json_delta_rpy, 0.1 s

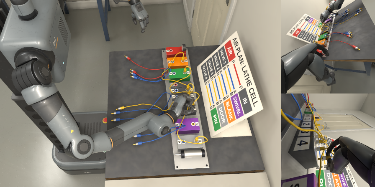R 673 -142 86, 87 17 -46, 10 86 50, 0, tips 10 34 108, 24 53 111, 6 45 63, -14 43 56. L 440 355 124, 1 1 -100, -57 82 0, 39, tips 17 -8 116, 27 -84 117, 6 -44 75, -13 -40 66. Base. Camera 451 -737 1137, -2 54 -84, 100 -4 -5

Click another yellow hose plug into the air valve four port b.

{"right": {"position": {"x": -0.7, "y": -0.4, "z": -1.7}}, "left": {"grip": 0.42}}
